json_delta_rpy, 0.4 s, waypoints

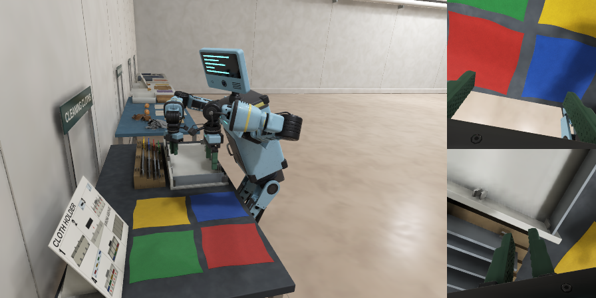R 447 21 175, 0 0 -100, -63 78 0, 18. L 329 500 311, 0 0 -100, 0 -100 0, 110. Base. Camera 547 1519 743, -24 -91 -34, -97 24 4

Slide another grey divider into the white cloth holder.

{"right": {"position": {"x": 89.1, "y": -54.4, "z": -1.4}, "rotation": {"roll": -0.2, "pitch": -0.3, "yaw": 26.0}}, "base": {"forward": -0.1, "left": 0.0, "turn_left": 0.0}}
